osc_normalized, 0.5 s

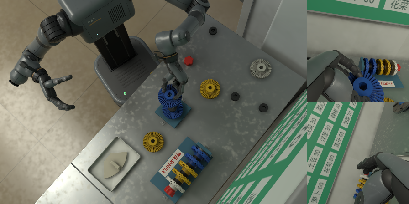R 380 -306 390, 64 77 6, 74 -59 -34, 96, tips 17 -13 122, 29 106 123, 6 107 125, -18 107 121. L 579 34 262, 26 -65 -72, -89 -45 9, 24, tips 18 -17 123, 26 -70 125, 6 -45 63, -14 -42 57. Base. Camera 978 -137 1534, -31 7 -95, 55 82 -12

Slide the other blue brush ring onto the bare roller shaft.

[0.000, 0.000, 0.000, 0.000, 0.000, 0.000, -1.00, 0.000, 0.000, 0.000, 0.000, 0.000, 0.000, 0.000, 0.000, 0.000, 0.000, 0.000, 0.000, 0.000, -0.003, -0.079, 0.000, 0.000, 0.000, 0.81, 0.000, 0.000, 0.000, 0.000, 0.000, 0.000, 0.000, 0.000, 0.000, 0.000, 0.000, 0.000, 0.000, 0.000, 0.000]
